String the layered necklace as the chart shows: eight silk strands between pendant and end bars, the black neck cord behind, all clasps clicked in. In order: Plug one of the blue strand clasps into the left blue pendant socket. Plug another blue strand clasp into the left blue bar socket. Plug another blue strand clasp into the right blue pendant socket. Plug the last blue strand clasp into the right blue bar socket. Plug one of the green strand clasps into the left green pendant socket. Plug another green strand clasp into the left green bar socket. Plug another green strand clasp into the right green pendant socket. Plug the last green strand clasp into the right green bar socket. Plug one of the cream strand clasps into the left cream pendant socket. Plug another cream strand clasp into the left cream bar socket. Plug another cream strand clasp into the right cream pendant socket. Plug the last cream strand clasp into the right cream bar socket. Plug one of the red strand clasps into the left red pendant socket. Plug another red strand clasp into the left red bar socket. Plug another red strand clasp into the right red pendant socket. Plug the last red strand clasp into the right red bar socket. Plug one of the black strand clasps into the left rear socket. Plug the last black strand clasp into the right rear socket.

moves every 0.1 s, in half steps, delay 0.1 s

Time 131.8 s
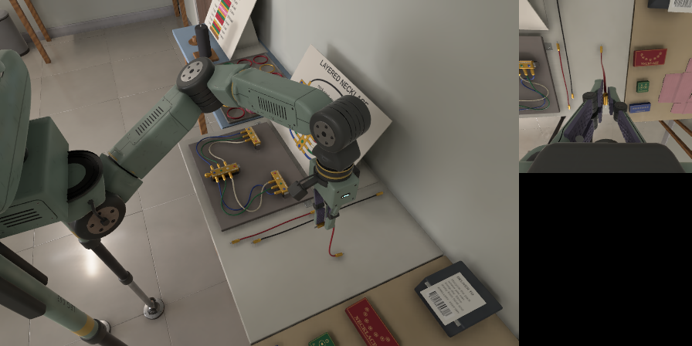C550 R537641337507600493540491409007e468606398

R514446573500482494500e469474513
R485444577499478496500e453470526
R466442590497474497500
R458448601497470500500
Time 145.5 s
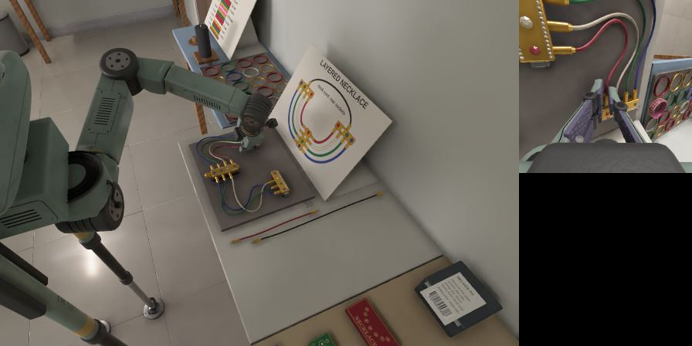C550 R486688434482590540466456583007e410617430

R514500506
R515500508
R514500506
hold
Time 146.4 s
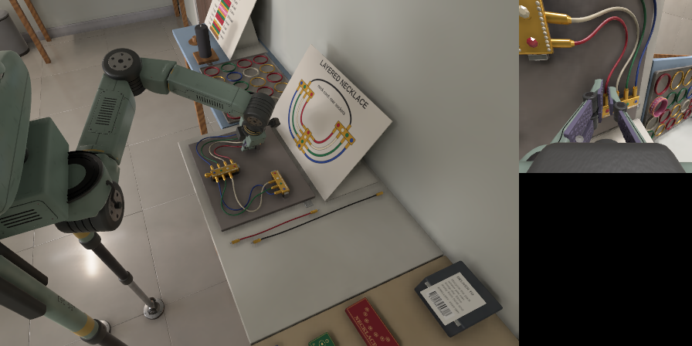C550 R487688435483590541466456583010e411617430

R500500500
R501498499
R503482489
R505466476
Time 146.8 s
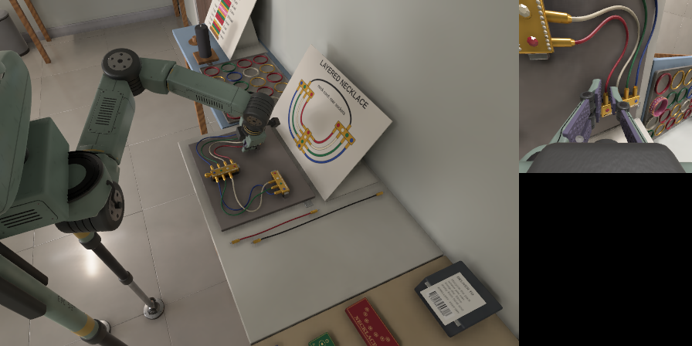C550 R487688435483590540466456583013e411616430

R501458449494500497500
R497460421490500495500
R490468391485502493500
R488482371482502492500
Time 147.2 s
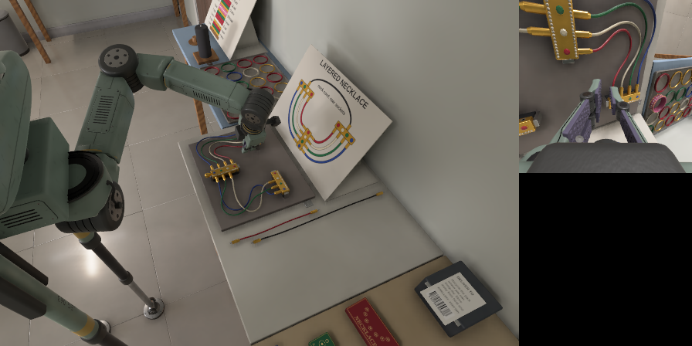C550 R487680422486592536465461585013e411612428

R487494361479500492500
R488500360478500494500
R486502357478500494500e531514504
R486502360478502494500
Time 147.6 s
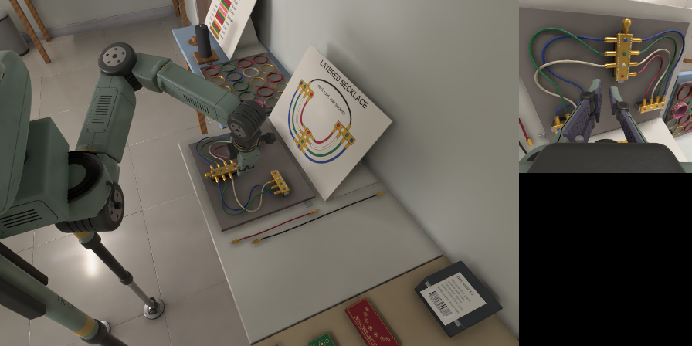C550 R484678394491597524464475590013e414613428

R487504355476502492500
R487512358476500492500
R488526374479500492500
R489538392482502495500
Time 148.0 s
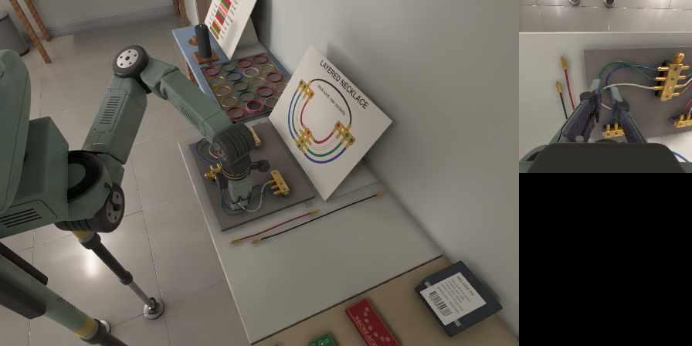C550 R481680365497600509464490593013e425615427

R492538422486502497500
R494530447489500497500
R498518474
hold
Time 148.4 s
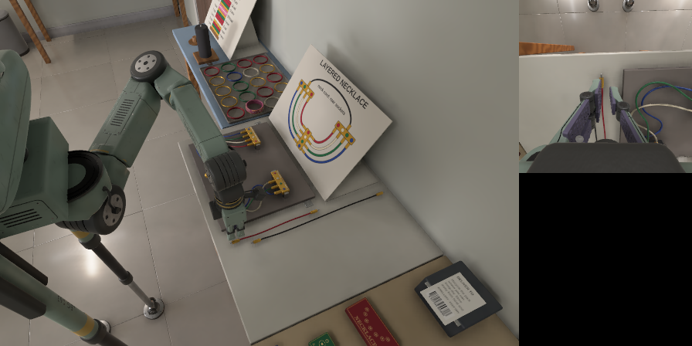C550 R480686351500600501465499594013e432618426

R501500499
hold
hold
hold
R508514506500498500500
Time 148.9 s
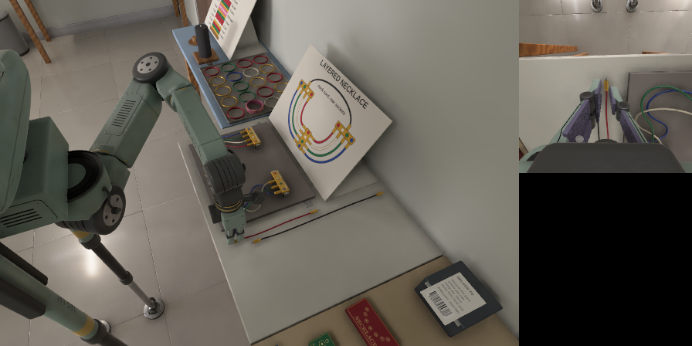C550 R480687350500600500465500594013e432618426

R517526509500496500500
R517534509500496500500
R511534506
R506526503500498500500
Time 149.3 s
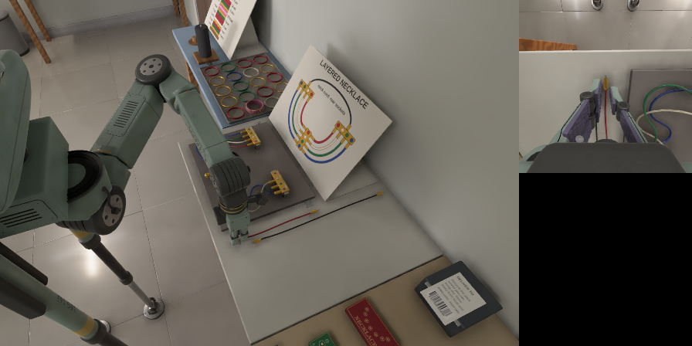C550 R482692352500600500462500593013e433621427

R501518501e501516504
R500508500
hold
hold
